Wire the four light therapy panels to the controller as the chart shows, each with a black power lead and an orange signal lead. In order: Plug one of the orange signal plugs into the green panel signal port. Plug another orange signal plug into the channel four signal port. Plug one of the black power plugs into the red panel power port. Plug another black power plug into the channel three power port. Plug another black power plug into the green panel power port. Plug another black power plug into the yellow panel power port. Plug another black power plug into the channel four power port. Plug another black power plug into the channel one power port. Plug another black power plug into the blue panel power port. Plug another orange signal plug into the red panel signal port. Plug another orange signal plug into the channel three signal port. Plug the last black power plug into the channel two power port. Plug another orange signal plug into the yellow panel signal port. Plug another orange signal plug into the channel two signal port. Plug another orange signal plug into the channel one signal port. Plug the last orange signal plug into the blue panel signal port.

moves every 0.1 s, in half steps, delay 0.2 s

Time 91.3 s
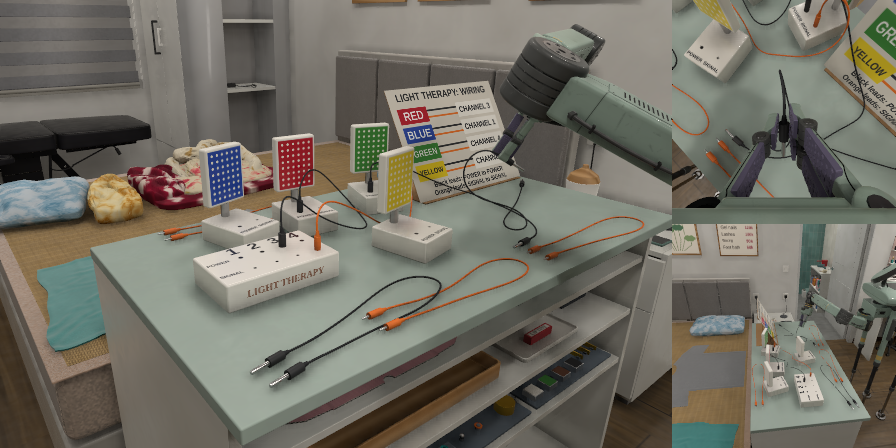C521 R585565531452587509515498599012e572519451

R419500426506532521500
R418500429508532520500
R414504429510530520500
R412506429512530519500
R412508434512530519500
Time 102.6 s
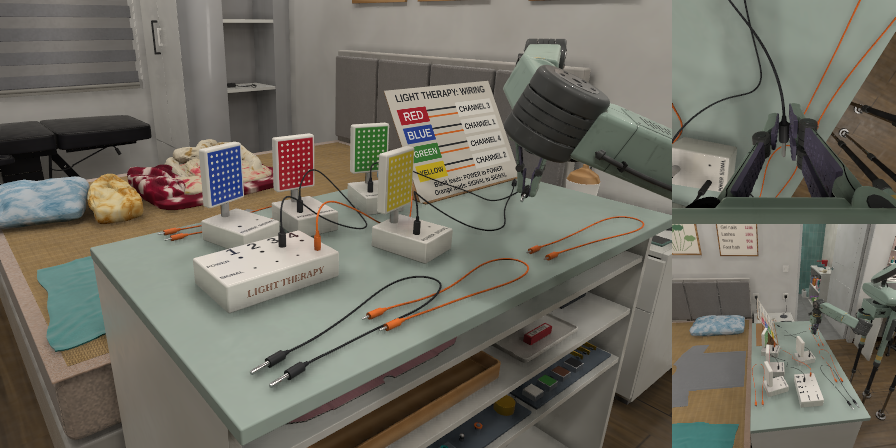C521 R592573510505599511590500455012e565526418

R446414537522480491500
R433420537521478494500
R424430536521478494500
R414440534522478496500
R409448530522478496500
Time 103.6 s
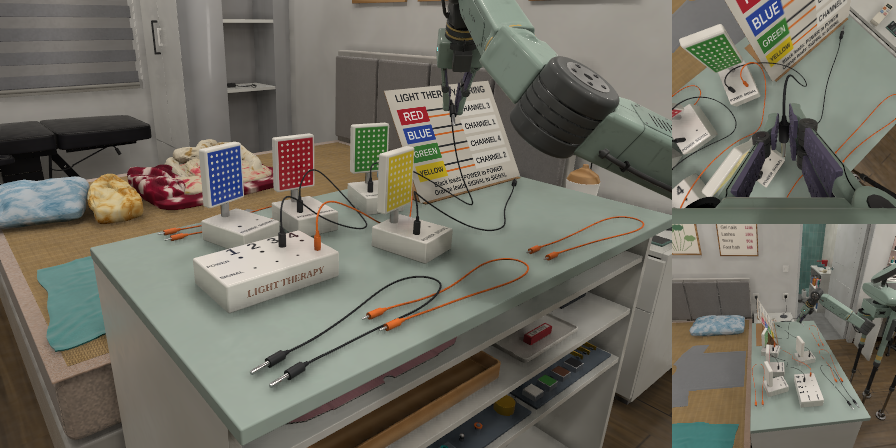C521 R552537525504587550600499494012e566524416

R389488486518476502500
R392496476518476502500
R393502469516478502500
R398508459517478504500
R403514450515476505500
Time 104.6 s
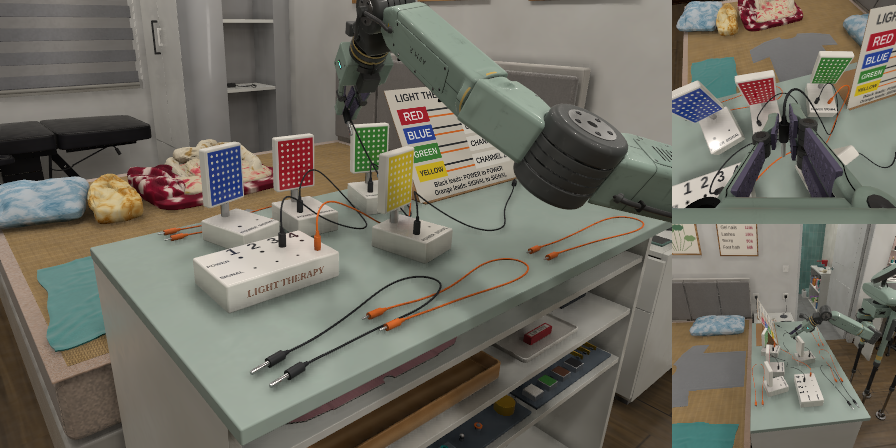C521 R499538507476569569594498535012e564536403

R448554422510476505500
R455564423509478507500
R461574434509478507500
R465586449510476505500
R468592468509478505500
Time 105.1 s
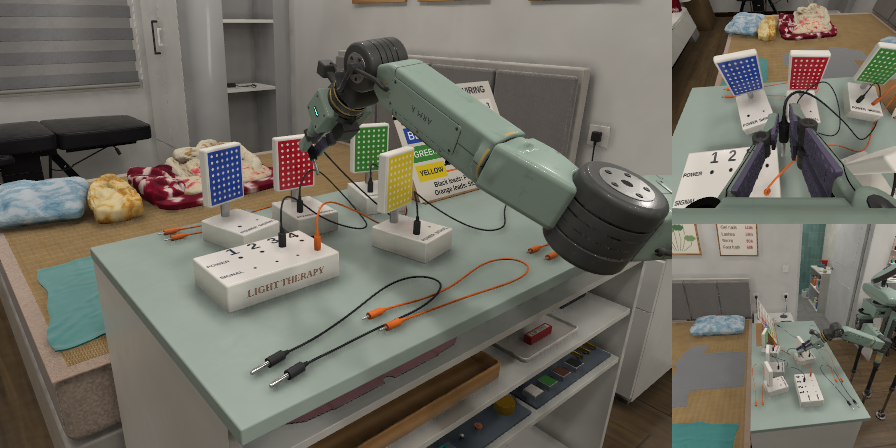C521 R484553486457560568584499554012e568548385

R474574489506482504500
R482552503503488503500
R491528506
R499508503501498502500
hold
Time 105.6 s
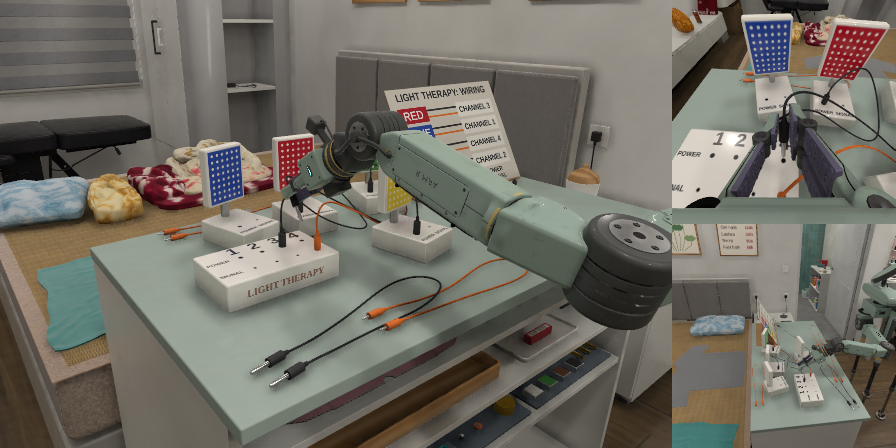C521 R478572481445554564575498567012e572560378

hold
hold
hold
R498524501
R497546503
R497544503
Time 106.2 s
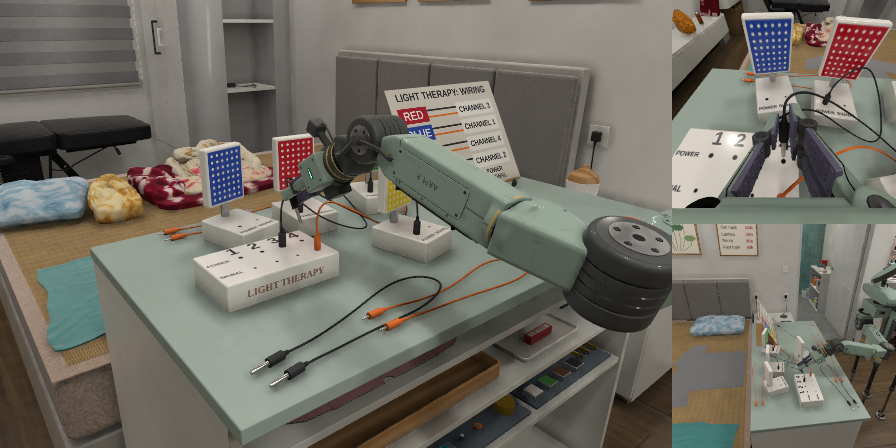C521 R478572481444553564574498567012e572560378

R498526501
R500514500
R500512500
R501510497
R502514495
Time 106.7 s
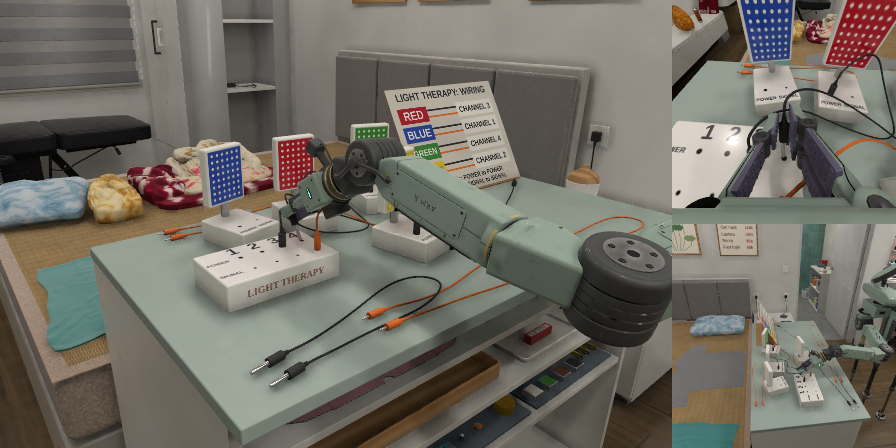C521 R477580481444553564574498567012e572565378

R507512491
R509500486
R513500480
R513502480
R512506480
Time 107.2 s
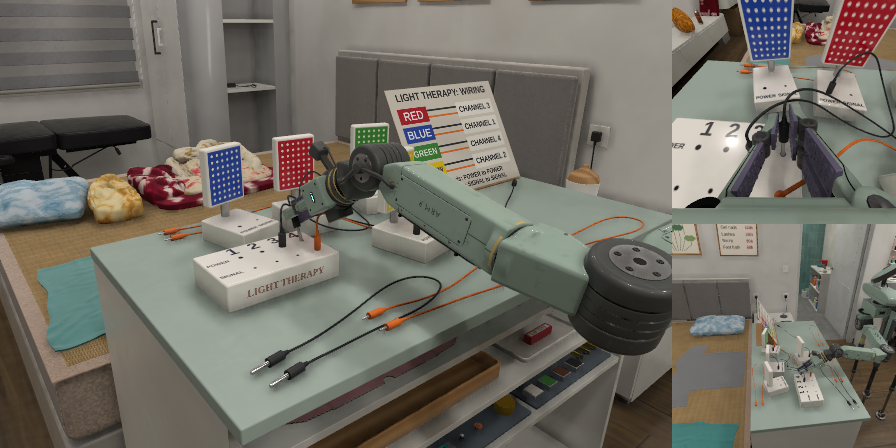C521 R479581480444552564574498567013e573566376

R510510481
R509512484
R506512489
R502512493
R500518496
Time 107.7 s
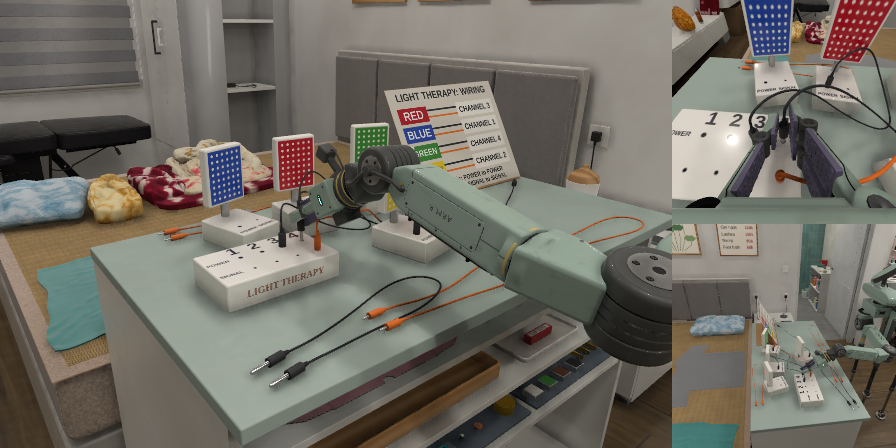C521 R482581477444552564574498567013e576567372

R499524496
R499528496
R499524496
R499528496
R499534496
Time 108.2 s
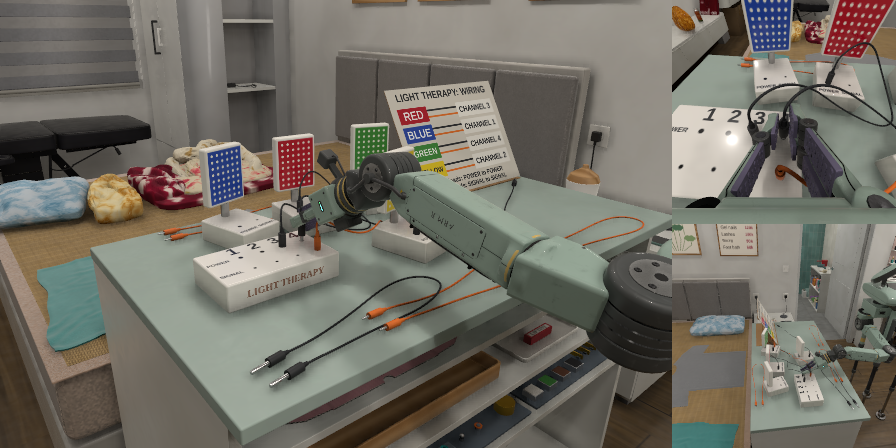C521 R482584476444552565574498567013e577569372

R499538496
R497532499
R496520501
hold
hold
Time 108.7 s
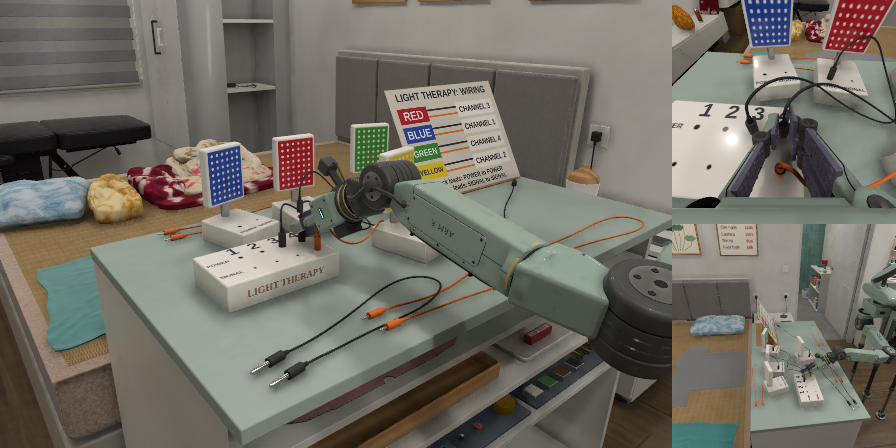C521 R482586476444552564574498567013e577570372

hold
hold
R497510499
R499502498497500497513
hold
R500498500
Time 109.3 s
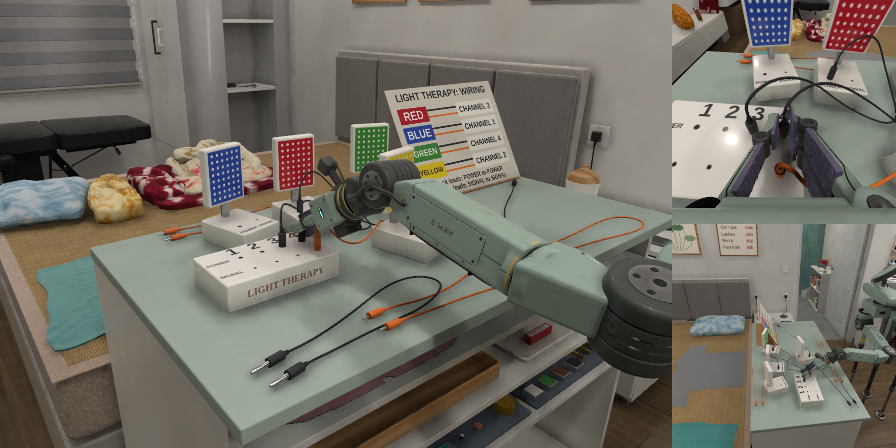C521 R482586476444552564574498567013e577570372

hold
R502496499
R509484490
R519464477
R529448465497504497500
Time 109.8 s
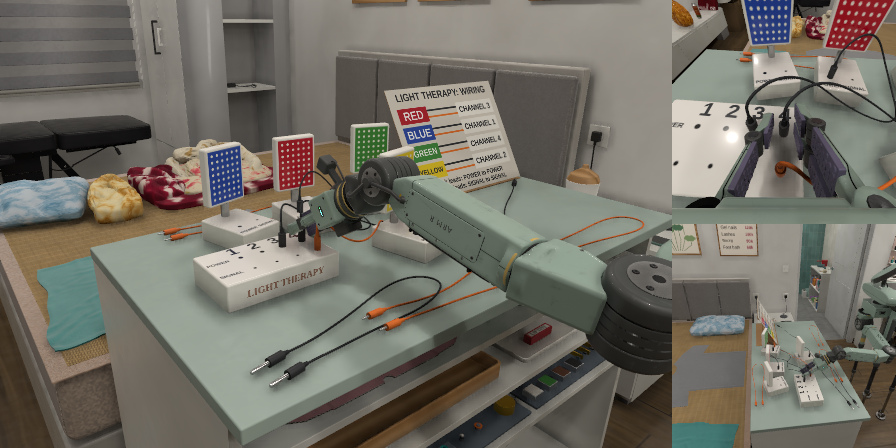C521 R482586476444554564574498567026e577569372

R531442460491510493503
R530450460485518489500
R528460461480524487500
R524468458476528484500
R521472455476528484500
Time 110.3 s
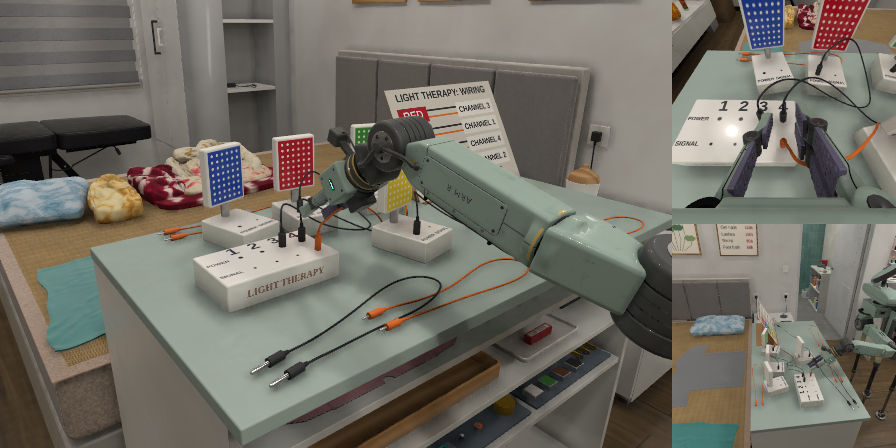C521 R490574467453562564580499560029e580561366

R516480453475526486500
R512484450474526489500
R509488447474528489500
R506492444475528491500
R501496442473528491500
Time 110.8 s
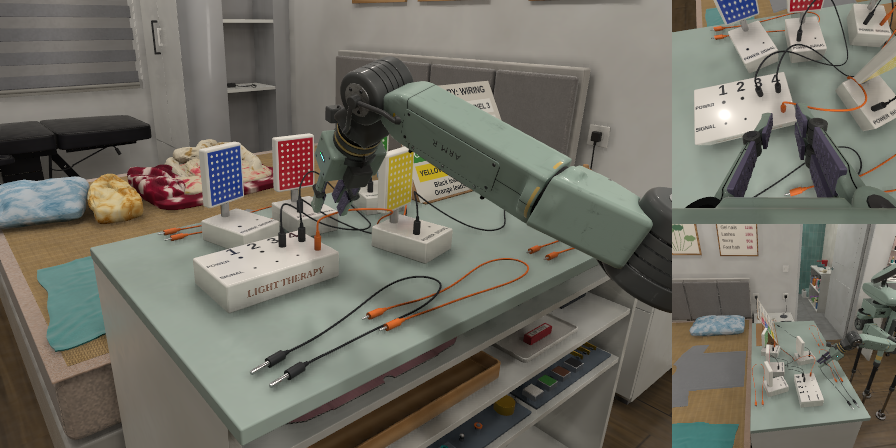C521 R495567454477579556592499538029e578550369

R498498441474528493500
R495502438473528496500
R491506435473530498500
R490506435474530500500
R488508436474530500500
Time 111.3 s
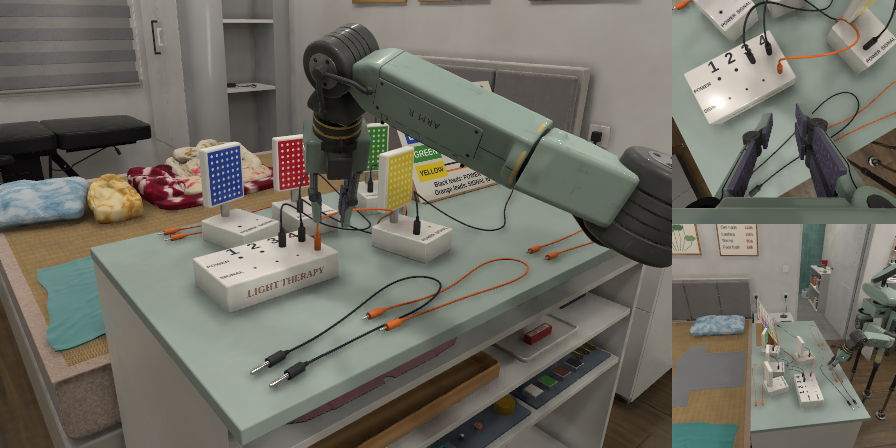C521 R495566438495591540599499513029e575541376

R483508436475532501500
R479510437477532503500
R475514437478532504500
R472518436478532504500
R467520438479534506500
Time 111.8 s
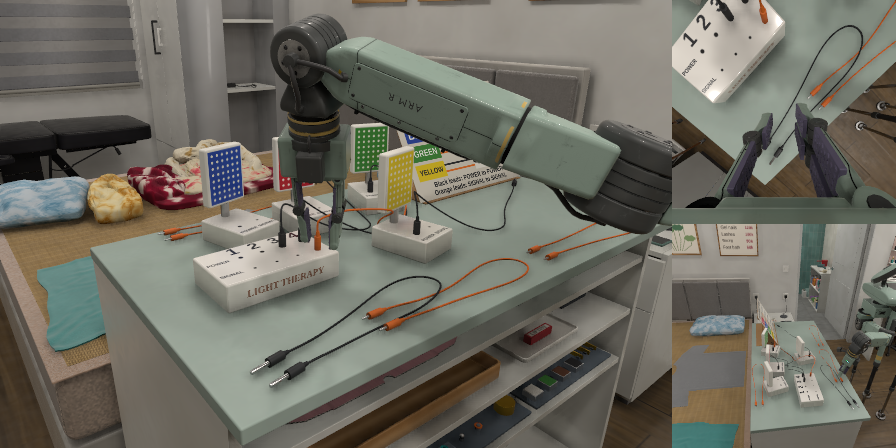C521 R491568422504598521599500484029e572536384

R463522439481534507500
R459530445484534508500
R459536450484536508500
R460546460485536510500
R465552471487534511500
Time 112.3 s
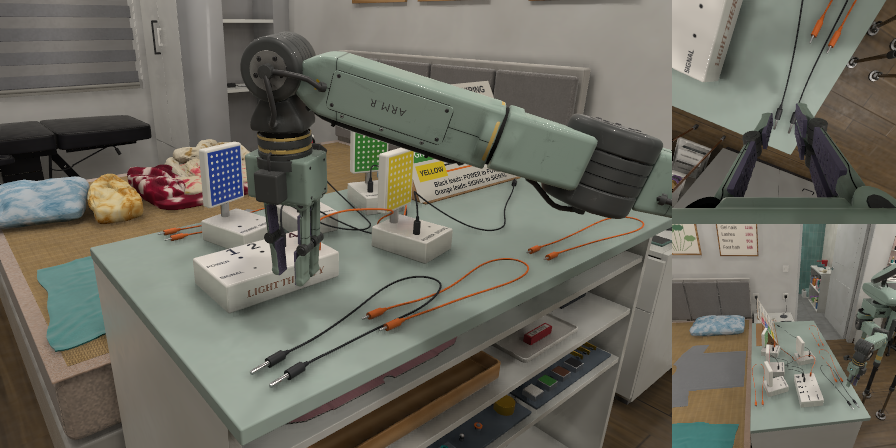C521 R482574406502600504589500454029e568535392

R476548482488526509500
R486540491492518507500
R495520498495510504500
R499506498
hold
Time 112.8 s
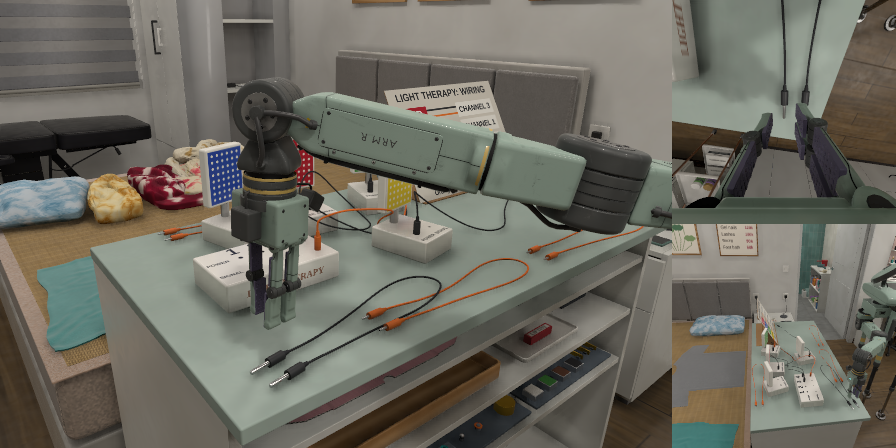C521 R476585400495600495575500433029e567540392

hold
R508530510502498499500
R518558519
R518570519502498499500
R515564516504498499500
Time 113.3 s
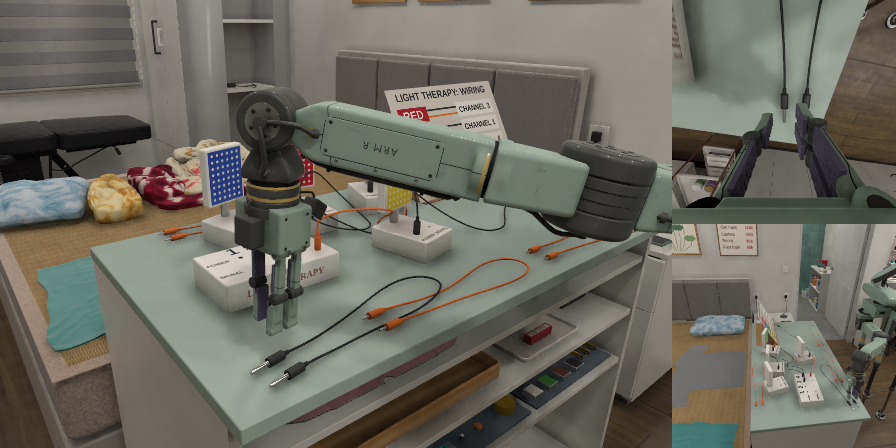C521 R477589402496600495575500433029e567542390

R508548510
R503532503
R500516500500500500500
R500508500
hold
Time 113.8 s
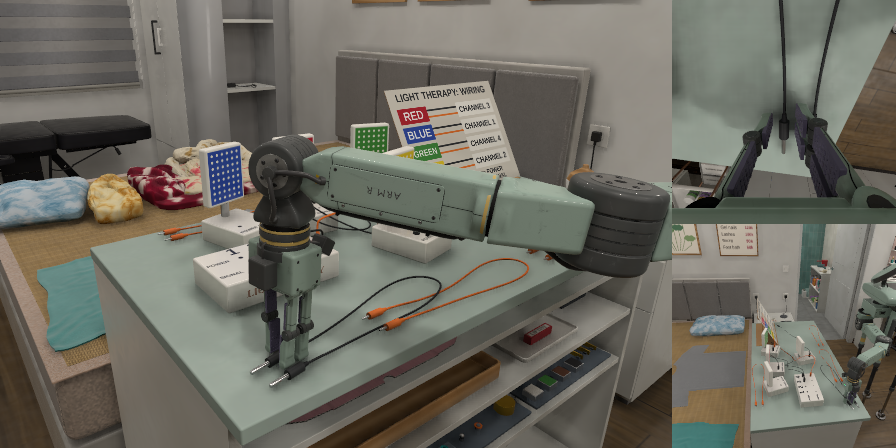C521 R480602404496600496575501434029e569549383

R500504500500500500471
hold
hold
hold
hold
hold
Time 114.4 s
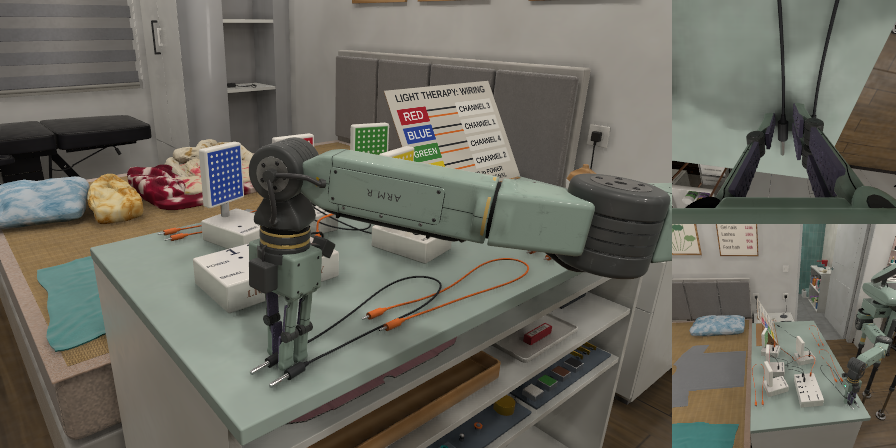C521 R480602404496600496575500434019e569549383

hold
hold
hold
hold
R503480503
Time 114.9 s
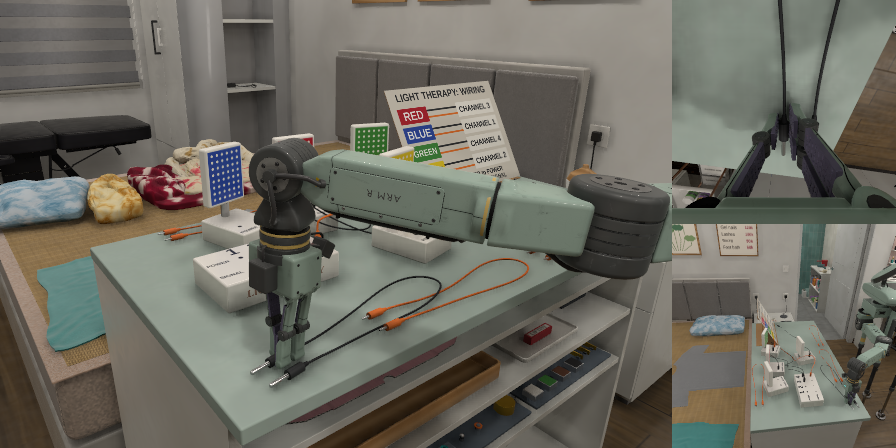C521 R480603404496600496575500434013e569549383

R507458506502496499500
R510448509507484495500
R511450513512470491500
R510462515513464490500
R508470516513464490500
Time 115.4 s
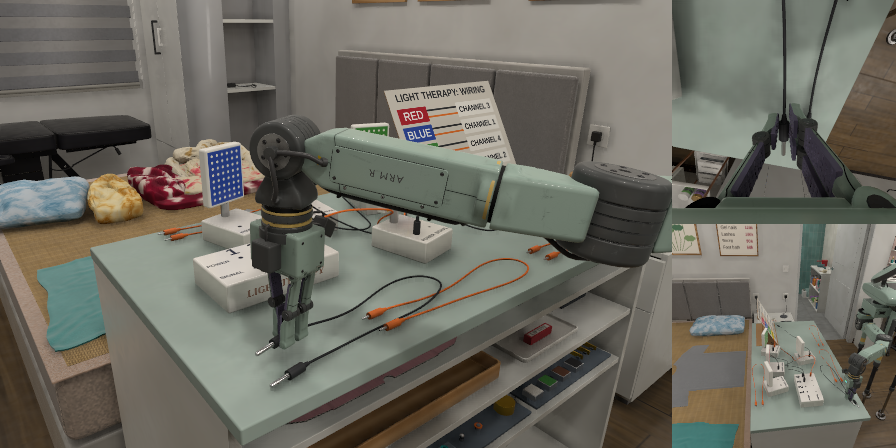C521 R482594406498600499580501440013e569546384

R507472517516464492500
R503474518516464492500
R499476520515464494500
R493476520516464496500
R488476520518464497500
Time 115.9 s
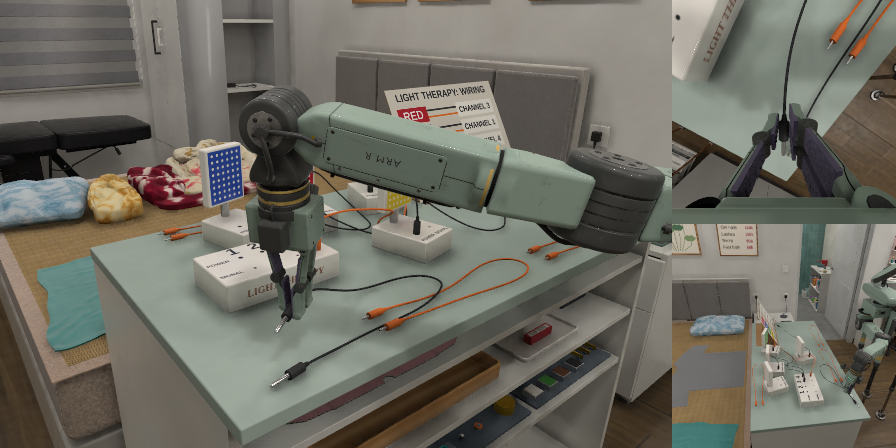C521 R483586410504599514596500470013e568544387

R484478519518464497500
R479482519516464498500
R477482518517466500500
R472484517518464502500
R470484516517464504500
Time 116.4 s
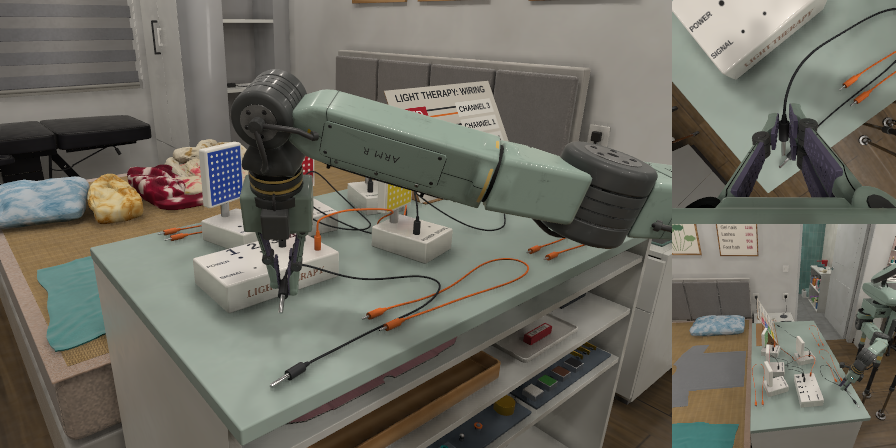C521 R479580416499596530600499504013e567543390

R468484517517464504500
R468484517517464506500
R466484518517464506500
R465484516518466508500
R464484517516466509500
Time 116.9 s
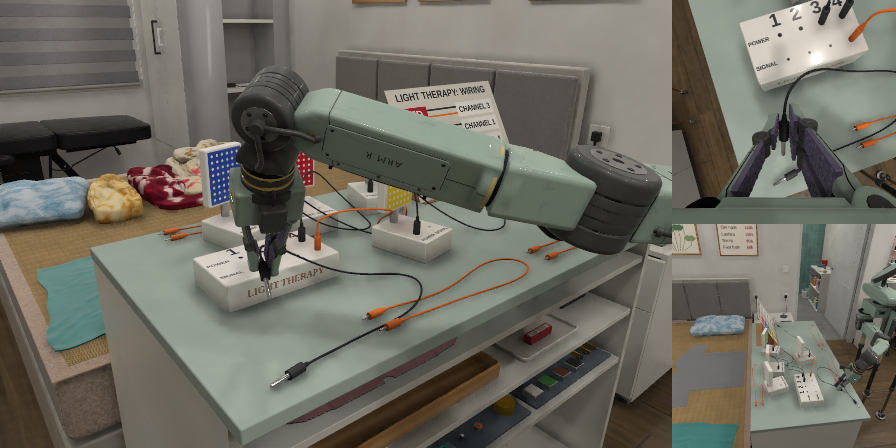C521 R471576420484590542593500536013e568544388

R462486517516464509500
R459486522515464511500
R458486523516464513500
R455484527514464514500
R454484531514466514500
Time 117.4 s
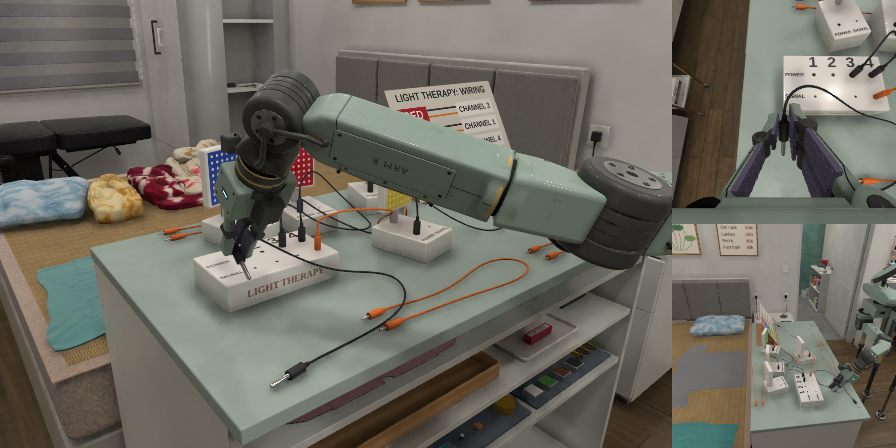C521 R461572425463581546577499564013e569546384

R453484540513466516500
R455486550513466516500
R466490567512466519500
R477494584513466521500
R503504595511470522500e503492497
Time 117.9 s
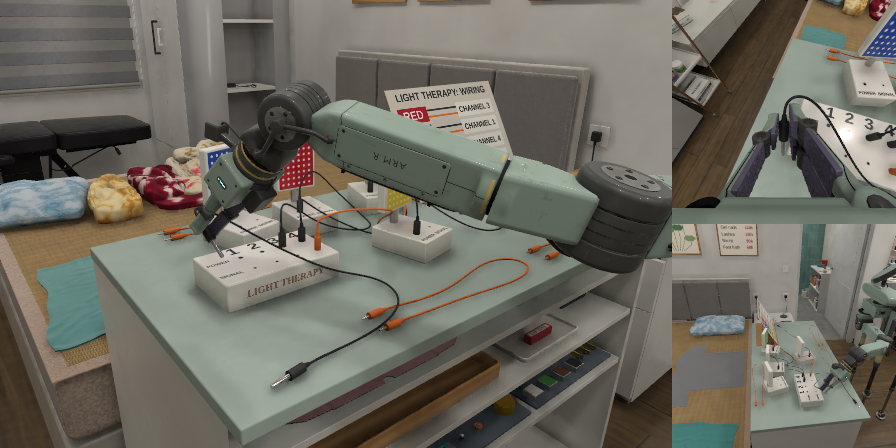C521 R448568435439569539553498585013e569547384

R526514599510476520500e501494497
R531522578507482517500e503496497
R525522552504488511500
R511514523
R503506507503500501500
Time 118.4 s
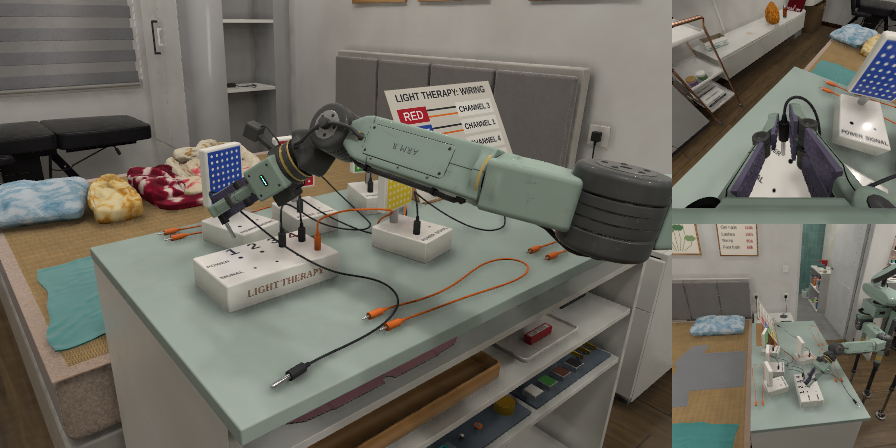C521 R451571458421554528532499595013e570545384

hold
hold
R500522500
R502544499
R500542500
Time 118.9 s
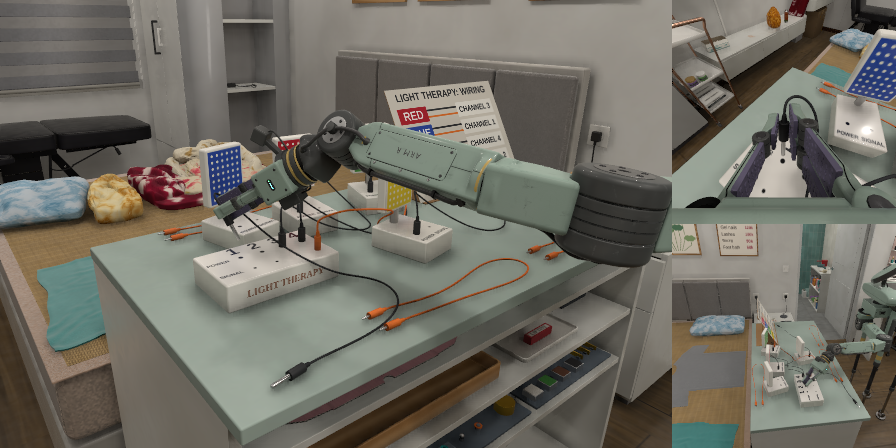C521 R452573460420553528531498595013e570546383

R500526500
R500514500
R502510499
R502510499
R504510499
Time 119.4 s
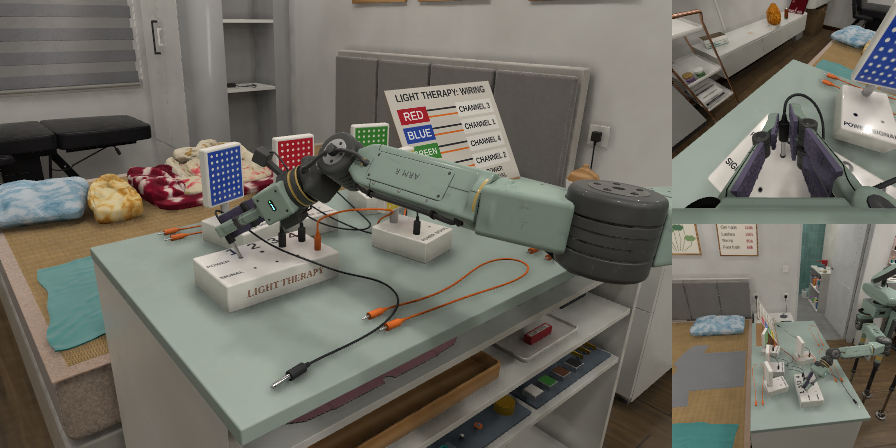C521 R452581460420553528531498595013e569551383

R507504497
R515502494
R519502493
R520504492499498496500
R519508493
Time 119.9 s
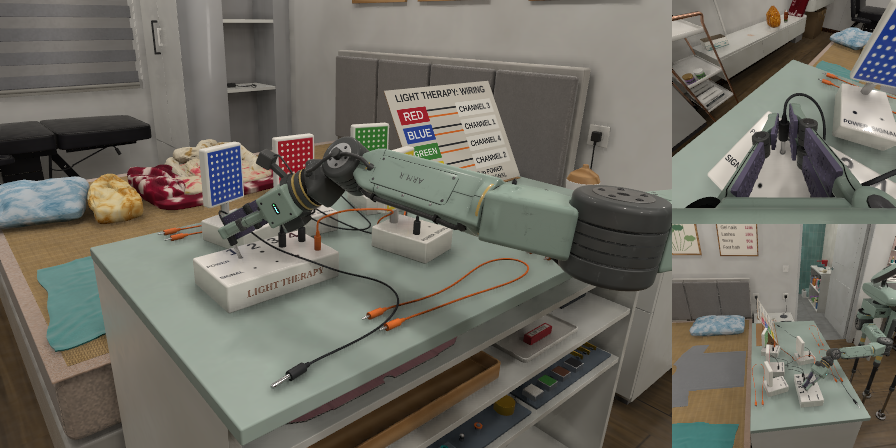C521 R454581459419551528532498595013e570552381

R517512493
R512512493
R509510494
R506514498
R504518499
